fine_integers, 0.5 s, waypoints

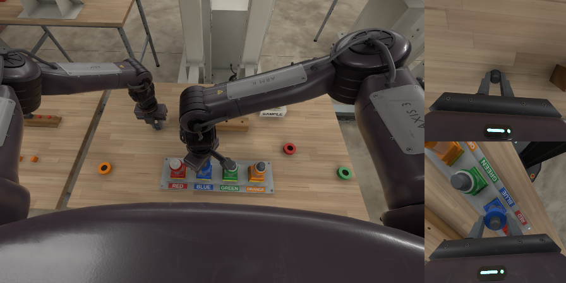R 349 42 108, 0 -1 -100, -85 53 0, 47. L 552 253 19, 0 0 -100, 0 -100 0, 21. Base. Head 2 62. Camera 122 5 699, 47 2 -88, 4 -100 0
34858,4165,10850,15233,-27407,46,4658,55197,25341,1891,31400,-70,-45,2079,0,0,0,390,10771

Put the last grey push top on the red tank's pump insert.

34891,4171,10784,13868,-28108,55,3200,55186,25342,1756,31402,-62,-7,0,-7,4,4,395,10767
